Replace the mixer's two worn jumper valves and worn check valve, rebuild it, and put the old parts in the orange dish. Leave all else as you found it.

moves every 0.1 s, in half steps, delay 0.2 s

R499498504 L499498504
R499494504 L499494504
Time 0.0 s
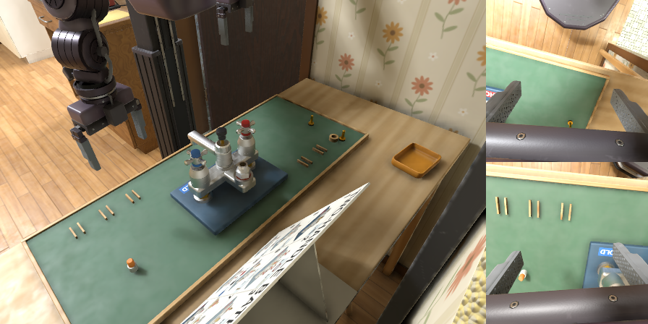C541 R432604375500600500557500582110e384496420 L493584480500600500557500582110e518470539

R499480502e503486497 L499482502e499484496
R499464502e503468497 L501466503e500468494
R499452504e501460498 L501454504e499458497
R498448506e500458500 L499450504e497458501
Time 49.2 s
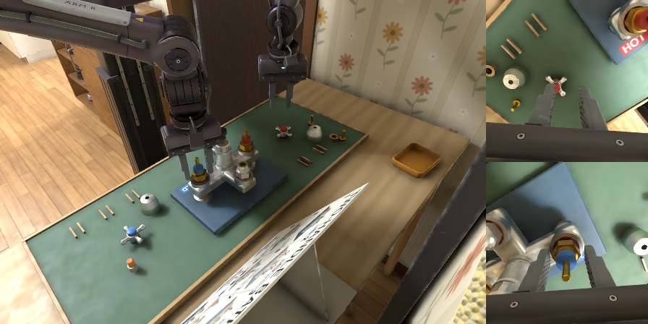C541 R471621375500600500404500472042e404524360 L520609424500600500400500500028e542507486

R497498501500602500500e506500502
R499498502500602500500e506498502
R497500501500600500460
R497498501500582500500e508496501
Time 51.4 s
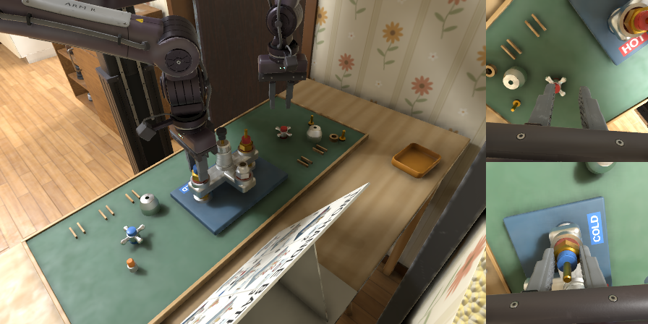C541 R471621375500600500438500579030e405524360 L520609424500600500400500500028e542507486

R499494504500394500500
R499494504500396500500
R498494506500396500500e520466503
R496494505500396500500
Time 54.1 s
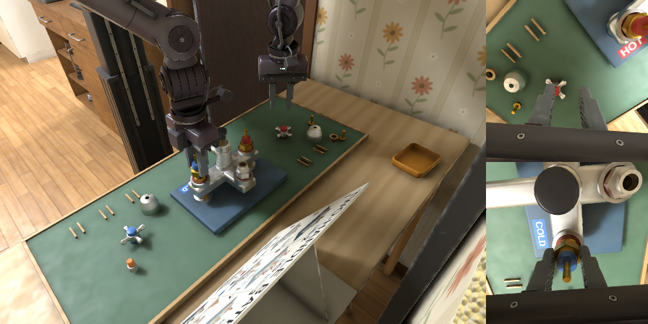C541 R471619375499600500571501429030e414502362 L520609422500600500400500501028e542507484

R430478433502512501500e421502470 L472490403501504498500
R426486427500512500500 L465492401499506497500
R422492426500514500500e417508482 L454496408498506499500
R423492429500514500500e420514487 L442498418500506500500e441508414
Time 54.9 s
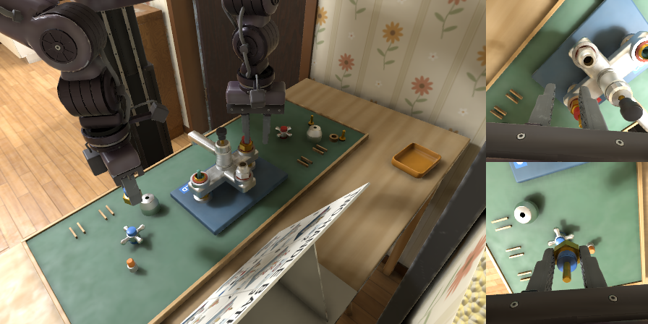C541 R444609348500600500558500418030e381499354 L503606384500600501400500509028e524508449

R453496454497514501500 L414514485498506499500
R462498463499512502500 L427516491
R471498473500510500500 L440522496499504502500
R477498481500510500500 L453524496499506502500
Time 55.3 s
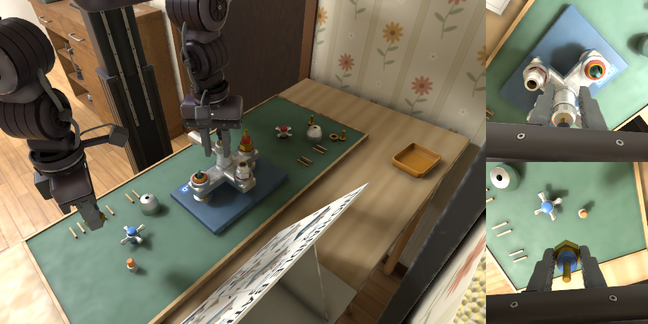C541 R430609334500600500547500412030e370501355 L480609376501600500401501514028e513511438

R488498492 L468526500500506500500
R496498499 L483524500
L493512502
L499502504
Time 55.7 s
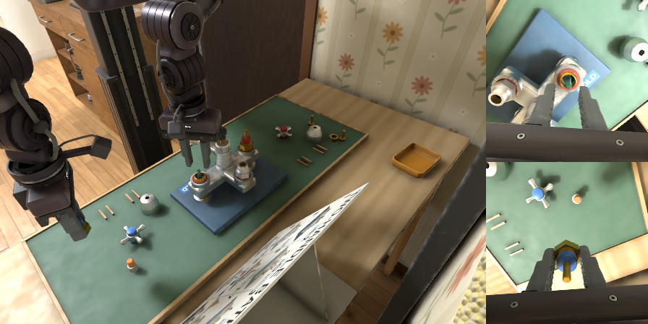C541 R426610330500600501542500409030e367501355 L471614375500600500402500517028e505515434

hold
hold
hold
hold
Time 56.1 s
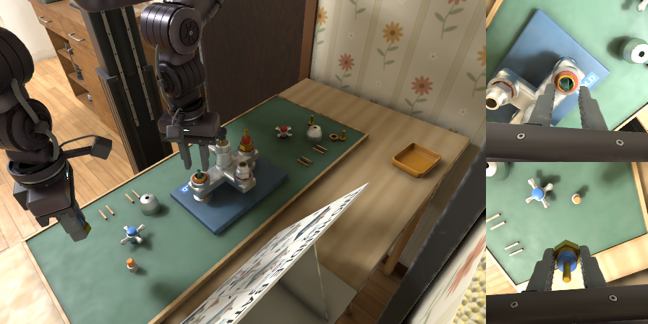C541 R426610330500600500542500409030e367501355 L471616375500600500402500517028e504516433

L502498505
R502496505
L502498505
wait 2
L499500504
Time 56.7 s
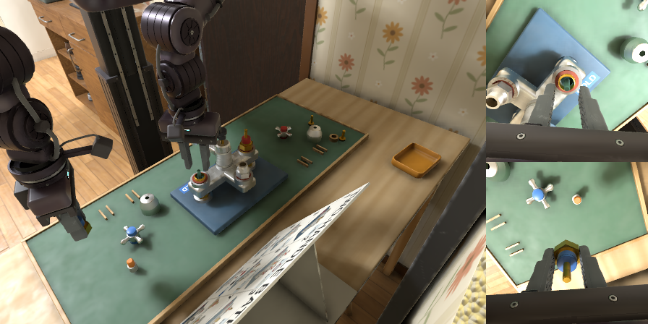C541 R426609330500600500542500409030e367501355 L471616375500600500402500517028e505516434

L499508504
L501522504
L501526504500502500472
L499518504
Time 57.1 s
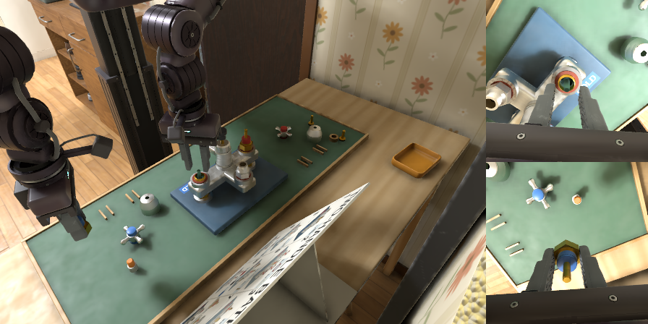C541 R426609330500600500542500409030e367501355 L471618375500600500402500517028e505516434

L499508504
hold
hold
hold
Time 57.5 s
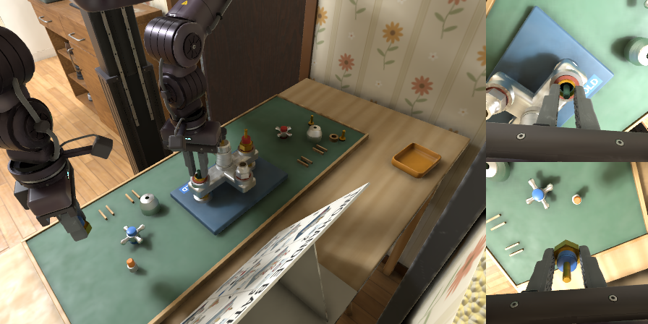C541 R426609330500600500542500409030e367501355 L471621375500600500402500518010e503519433

hold
hold
L501498503
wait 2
L501472504
L502448505498498499500
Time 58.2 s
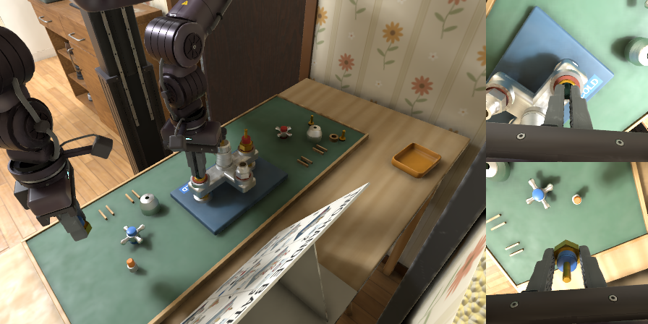C541 R426609330500600500542500409030e367501355 L471621375500600500402500518006e503519433

L522440510500492500500
L543444515500488500500
L573458521500486500500
L593476526500482500500
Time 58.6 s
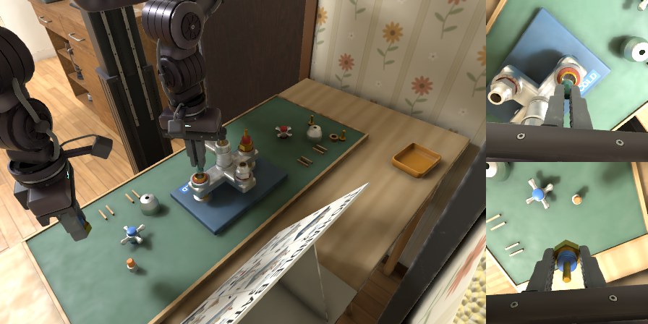C541 R426610330500600500542500409030e367501355 L473613376500600500401500516006e507514435

R501498503 L601490527499480502500
L603498528500480500500
L602504529502478501500
L602506529500476500500
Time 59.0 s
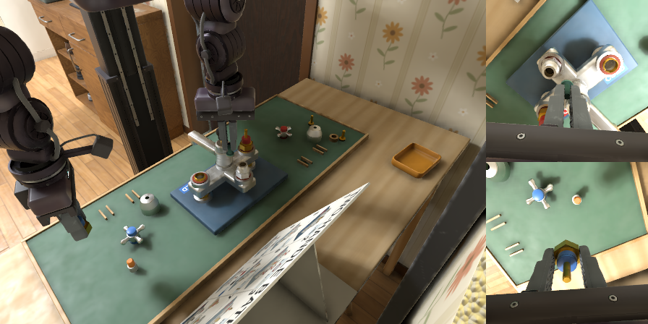C541 R426610330500600500542500409030e367501355 L492606380500600499400500502006e520510444

L600508529500476500500
L601510527500476500500
L601514527498474499500
L601516527497474497500
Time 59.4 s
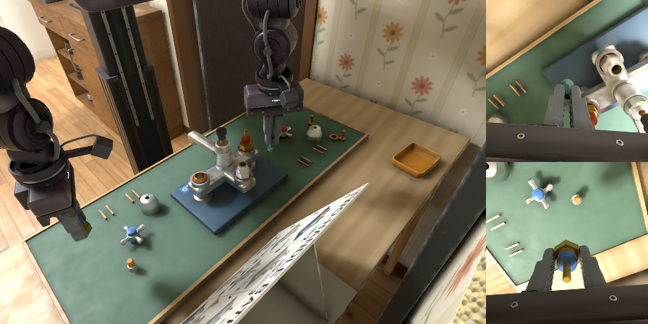C541 R426610330500600500542500409030e367501355 L515608386500600500401500484006e528510453

L600516529489474494500
L600516529482474491500
L600518529476472490500e529506563
L600518529471472486500
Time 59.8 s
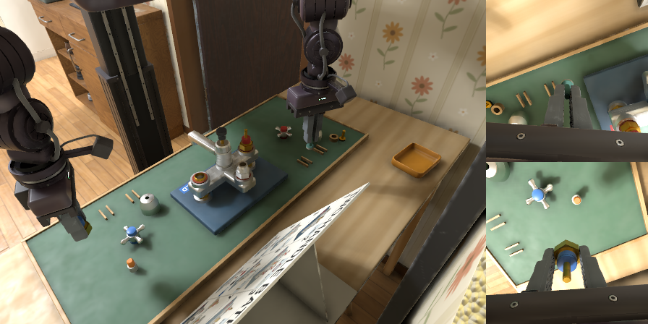C541 R426610330500600500542500409030e367501355 L534611390501600498405500468006e533512462

L599518526470474483500
L598522528471474481500
L597522526471474479500
L597522526472476477500
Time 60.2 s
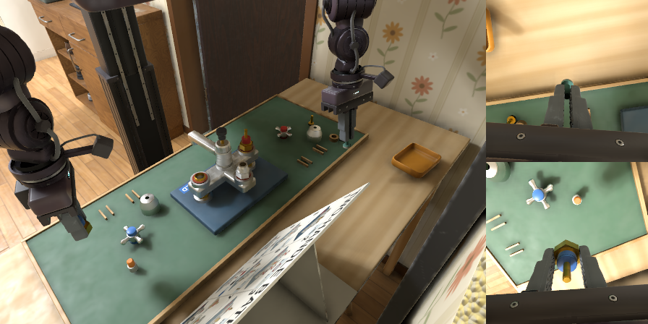C541 R426609330500600500542500409030e367502355 L560616396514597478416500446006e540515478

L595524525474476476500
L591526524476476477500
L582524520482478479500
L570522518487480483500
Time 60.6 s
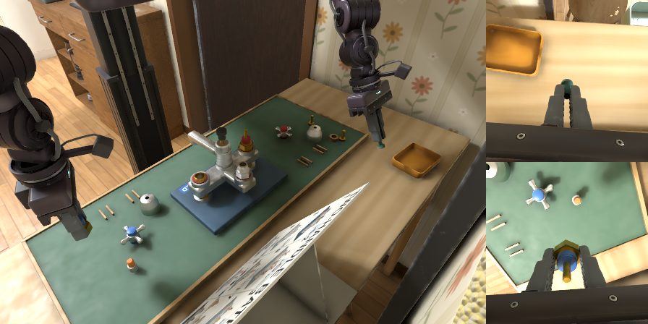C541 R426609330500600500542500409030e367502355 L582622402535587464428500431006e542520489

L557520514489480488500
L545520511493480491500
L533518509496482492500
L521516505498486495500
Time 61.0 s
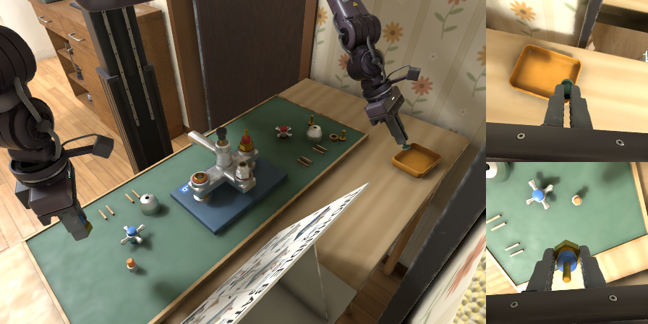C541 R426609330500600500542500409030e367502355 L599628406551577462441500420006e540527489

L509508503
L499502502498498499500
L497498501
hold
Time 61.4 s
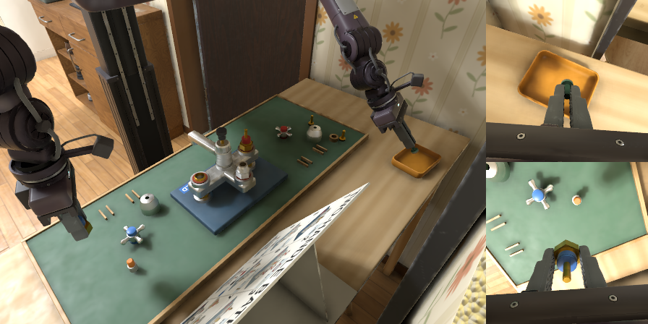C541 R426610330500600500542500409030e367502355 L605631407558574466449500414006e538531485

hold
hold
L496498501
L496496501
hold
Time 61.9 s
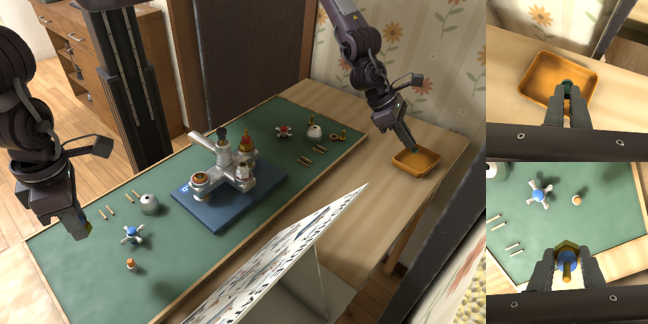C541 R426609330500600500542500409030e367502355 L605631407558574466449500414006e538531485

hold
L497498501
hold
L498508499
L499524497
L496534499
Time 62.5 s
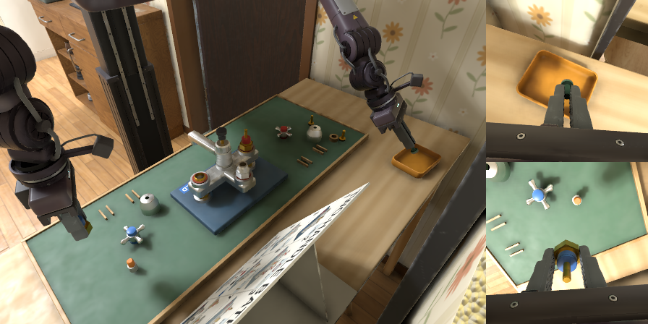C541 R426609330500600500542500409030e367502355 L604631407558574466449500414006e538531485

L497532501
L497522501500500500511
L497510501
L499502504
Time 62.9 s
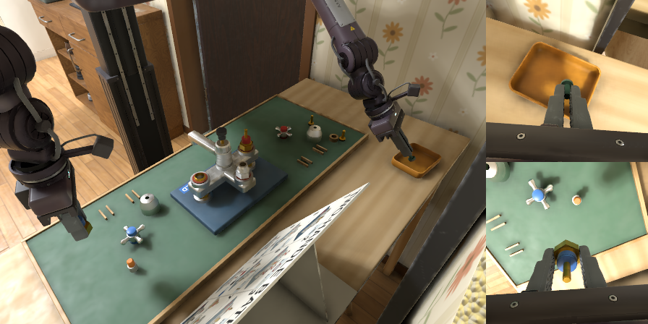C541 R426610330500600500542500409030e367502355 L604638406558574466449500414006e535536481

hold
hold
hold
hold
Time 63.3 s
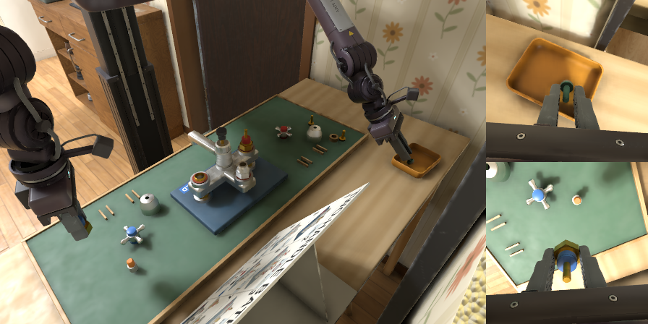C541 R426609330500600500542500409030e367502355 L604640406557574466449500414017e534538480

hold
hold
L494476504500500500511
L488456509501500503500
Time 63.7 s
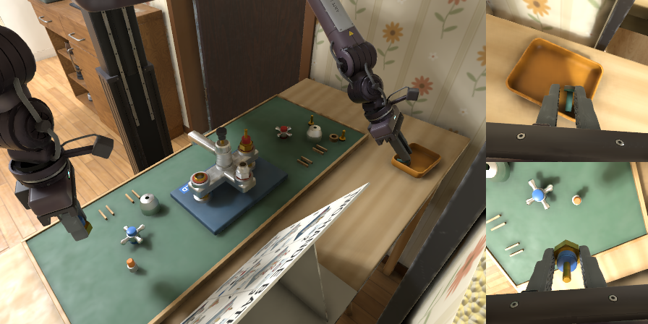C541 R426610330500600500542500409030e367502355 L604640406557574466449500414017e534538480

L470454525507500511500e525454526
L446462540514500522500e523450531
L432472550520500534500
L424482554525500543500
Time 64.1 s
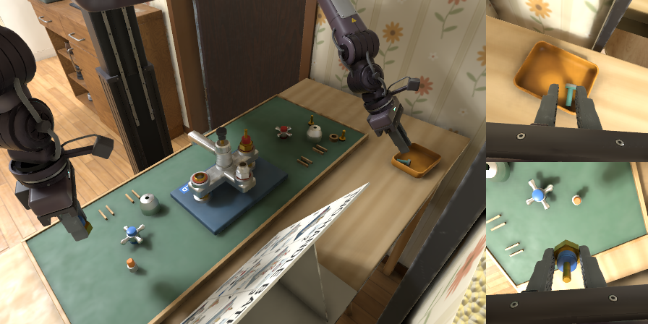C541 R426609330500600500542500409030e367501355 L601633408555577468449500414027e538530486

L422490553527500545500
L425496552527500545500
L432500548524498540500
L441502543520498534500
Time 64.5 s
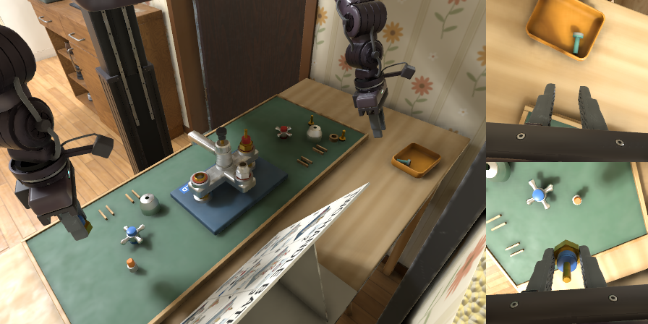C541 R426609330500600500542500409030e367501355 L585629419530594482449500414028e541523491

L449506537514500526500
L458510530510500519500
L469516521507500511500
L481518512502500505500
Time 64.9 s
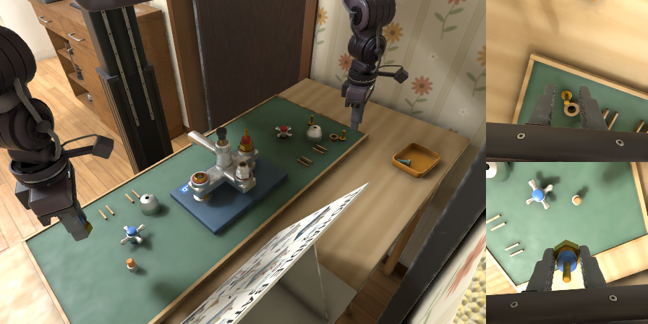C541 R426610330500600500542500409030e367501355 L573629428505600496450500414028e541522490

L491510507501500503500
L496502505
hold
hold
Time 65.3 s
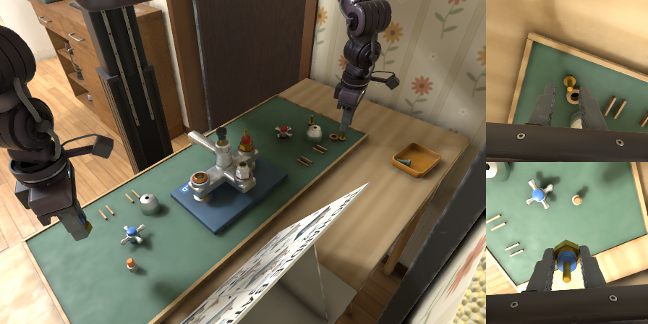C541 R426609330500600500542500409030e367501355 L568633431500600500450500414028e541524489

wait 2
L494502498
L491508495
L493516495
L498522499500500500472
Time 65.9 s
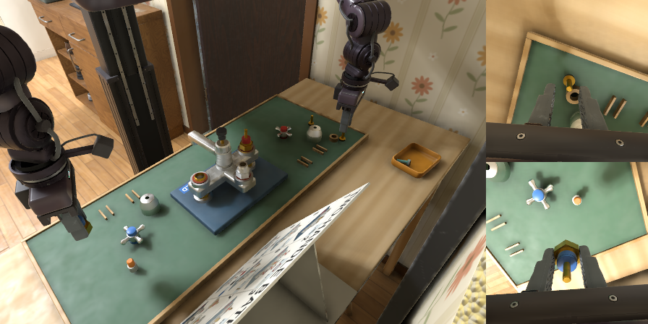C541 R426609330500600500542500409030e367501355 L568633431500600500450500414028e541524489

L499518502
L499510502
hold
L497498503
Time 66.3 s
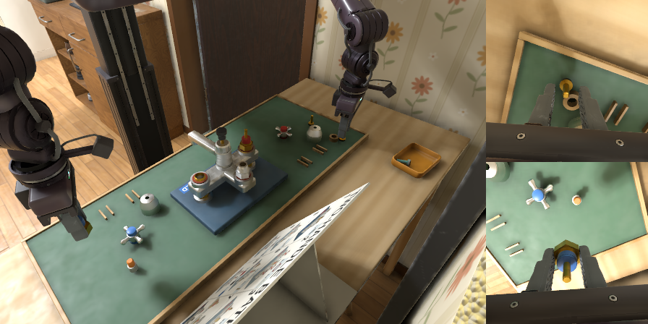C541 R426610330500600500542500409030e367501355 L567638430500600500450500414028e540526487

hold
hold
hold
hold
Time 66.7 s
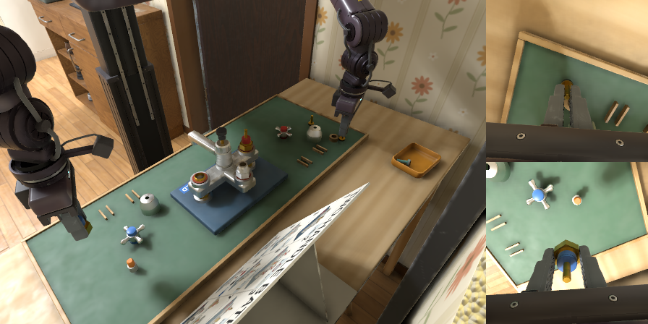C541 R426609330500600500542500409030e367501355 L567638431500600500450500414006e540527487

L494476494
L486454485
L473446463
L458448443
L447452428
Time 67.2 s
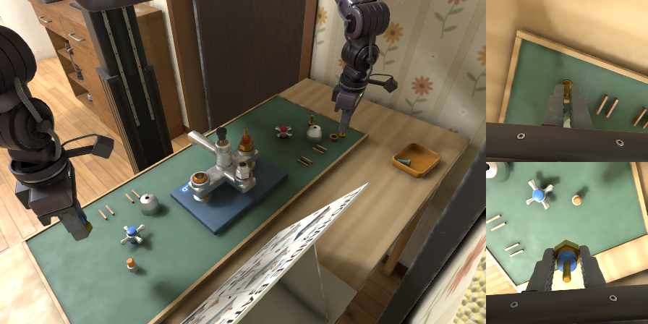C541 R426609330500600500542500409030e367501355 L566633429500600500450500414006e540524487

L442458423e488486438
L437462425
L435462426
L430466427
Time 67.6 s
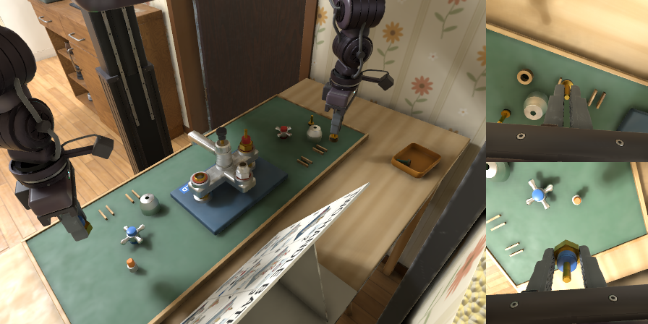C541 R426610330500600500542500409030e367502355 L554622411500600500450500414006e539521479

L426470432
L423470437
L419472440
L412474448
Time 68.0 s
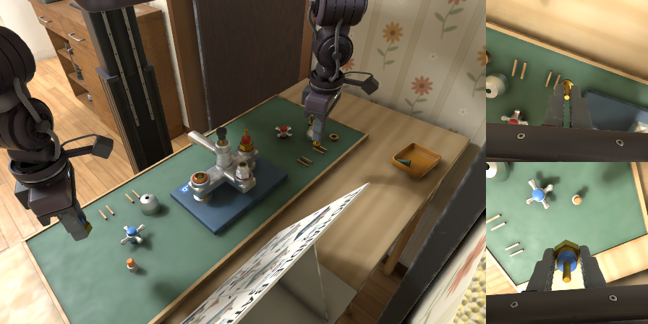C541 R426610330500600500542500409030e367502355 L538615395500600500450500414006e535519466

L408476455e464486445
L403480462e461470442
L401482467e458466443
L399486475e457470449
